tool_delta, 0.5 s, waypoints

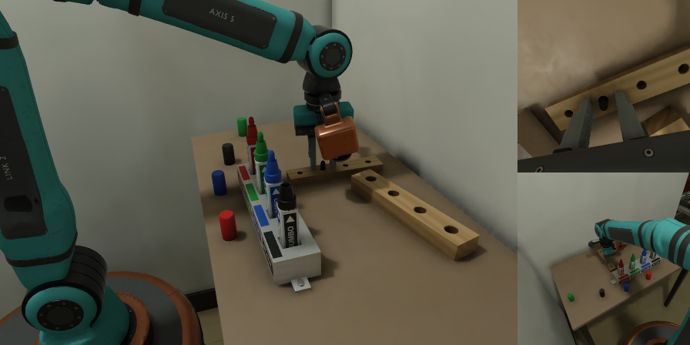R 101 369 674, 0 100 0, 100 0 -2, 30. Camera 402, -4 49 87, 100 9 0

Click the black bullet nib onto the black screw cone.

R500500492500500500470
